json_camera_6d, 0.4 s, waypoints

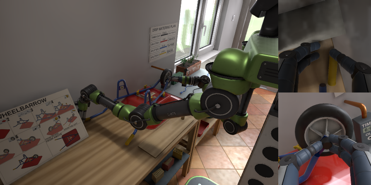R 238 -105 1347, -73 -15 67, 68 -1 73, 10, tips 0 -12 143, 12 15 147, -12 15 147. L -375 177 1119, -29 92 28, -47 -39 79, 17, tips 0 18 144, 12 -17 147, -12 -17 147. Base. Camera 730, 1 -88 -48
{"right": {"position": [0.238, -0.105, 1.347], "rotation": [0.098, -0.989, -0.111, 0.680, -0.015, 0.733], "gripper": 0.010, "thumb": [0.000, -0.012, 0.143], "index": [0.012, 0.015, 0.147], "middle": [-0.012, 0.015, 0.147]}, "left": {"position": [-0.375, 0.177, 1.119], "rotation": [-0.835, -0.096, -0.543, -0.470, -0.390, 0.792], "gripper": 0.017, "thumb": [0.000, 0.018, 0.144], "index": [0.012, -0.017, 0.147], "middle": [-0.012, -0.017, 0.147]}, "base": [0.000, 0.000, 0.000]}

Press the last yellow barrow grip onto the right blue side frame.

{"right": {"position": [0.239, -0.104, 1.348], "rotation": [0.094, -0.990, -0.107, 0.679, -0.015, 0.734], "gripper": 0.000, "thumb": [0.000, 0.016, 0.125], "index": [0.012, -0.006, 0.138], "middle": [-0.012, -0.013, 0.133]}, "left": {"position": [-0.362, 0.165, 1.135], "rotation": [-0.851, -0.009, -0.525, -0.480, -0.395, 0.784], "gripper": 0.031, "thumb": [0.000, 0.024, 0.145], "index": [0.012, -0.023, 0.147], "middle": [-0.012, -0.023, 0.147]}, "base": [0.000, 0.000, 0.000]}
